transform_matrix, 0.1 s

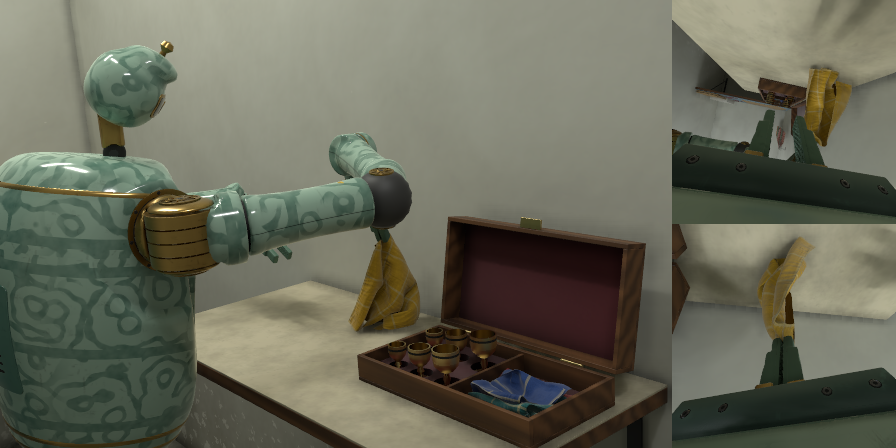R 625 -36 203, 44 20 -88, -41 91 0, 2. L 507 172 156, 0 -88 -47, 100 0 1, 25. Base. Camera -420 -1295 586, 58 79 -21, 79 -61 -8
right matrix: -0.798 -0.410 0.441 0.625 -0.361 0.912 0.196 -0.036 -0.483 -0.003 -0.876 0.203; gripper: 0.002
left matrix: 0.004 1.000 0.003 0.507 0.470 0.001 -0.883 0.172 -0.883 0.005 -0.470 0.156; gripper: 0.025
base: 0.000 0.000 0.000

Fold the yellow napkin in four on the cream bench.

right matrix: -0.732 -0.533 0.424 0.611 -0.469 0.846 0.253 -0.037 -0.494 -0.014 -0.869 0.227; gripper: 0.000
left matrix: 0.004 1.000 0.004 0.507 0.471 0.001 -0.882 0.172 -0.882 0.005 -0.471 0.156
